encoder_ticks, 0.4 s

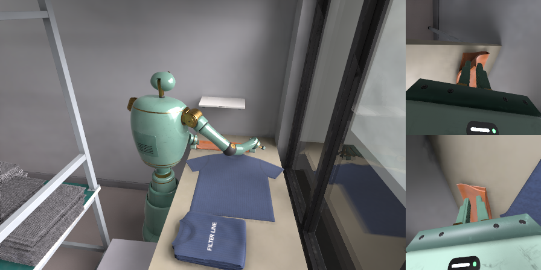R joints 11 51 -2 69 105 -52 -132, 521 -524 853, 72 27 -64, -60 -22 -77, 15. L joints 60 -17 -113 83 76 -144 97, 358 -83 848, 72 28 -64, 60 23 77, 14. Torso joints 363. Base. Camera -1192 -948 1877, 79 40 -47, 46 -89 1
2177,2625,2030,2833,3244,1462,547,15,2733,1856,757,2995,2916,412,3149,14,363,0,0,2048

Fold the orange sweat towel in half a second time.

2171,2630,2035,2838,3248,1459,548,15,2732,1854,760,2996,2924,400,3157,14,363,0,0,2048
